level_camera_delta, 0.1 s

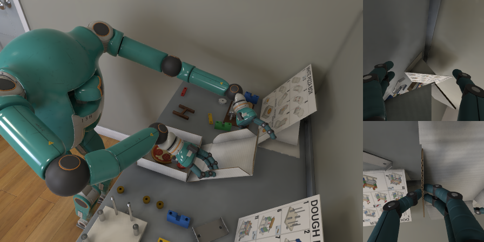R 152 678 482, 83 52 -22, 28 -4 96, 0, tips 0 -9 145, 12 8 146, -12 7 147. L 337 665 610, 33 38 -87, 51 -84 -17, 120, tips 0 69 146, 12 -68 146, -12 -68 146. Base. Camera 798, 4 68 73, 100 -7 0

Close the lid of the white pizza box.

R500500500500500500502t500498500i500502500m500502500 L500500500500500500501t500501500i500501500m500500500 B500500500
